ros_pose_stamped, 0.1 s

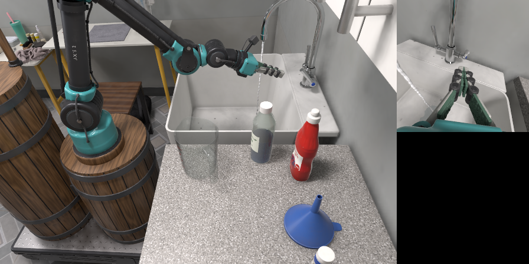R 910 112 422, 88 19 -43, 21 -98 0, 0. Camera 724 -780 961, -11 73 -68, 99 8 -7
pose: {position: {x: 0.9097, y: 0.1123, z: 0.4217}, orientation: {x: -0.841, y: -0.088, z: -0.531, w: 0.057}}
gripper: {position: 0.0000}

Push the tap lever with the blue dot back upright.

pose: {position: {x: 0.9105, y: 0.1123, z: 0.4213}, orientation: {x: -0.841, y: -0.088, z: -0.531, w: 0.057}}
